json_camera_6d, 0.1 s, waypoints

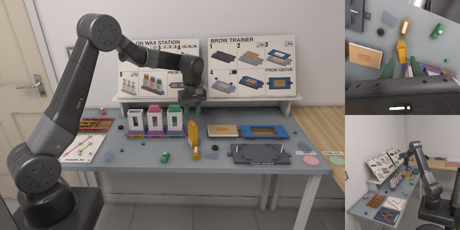R 86 4 1024, 5 88 48, -95 19 -26, 38. Base. Camera 1504, -5 -88 -48
{"arm": {"position": [0.086, 0.004, 1.024], "rotation": [0.316, 0.441, -0.840, -0.948, 0.191, -0.256], "gripper": 0.038}, "base": [0.000, 0.000, 0.000]}

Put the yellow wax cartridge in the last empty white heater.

{"arm": {"position": [0.087, 0.012, 1.029], "rotation": [0.318, 0.440, -0.840, -0.947, 0.193, -0.257], "gripper": 0.038}, "base": [0.000, 0.001, 0.000]}
